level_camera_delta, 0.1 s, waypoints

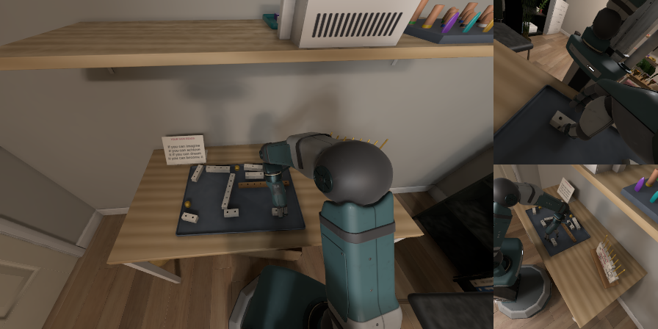R 140 618 311, 18 98 0, 2 0 -100, 35, tips 15 22 124, 24 72 125, 7 72 125. Base. Head 26 49. Camera 1437, 0 75 66, 100 0 0

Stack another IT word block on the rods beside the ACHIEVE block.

R500502501501500500501t500500500i500500501m500500500 B500500500
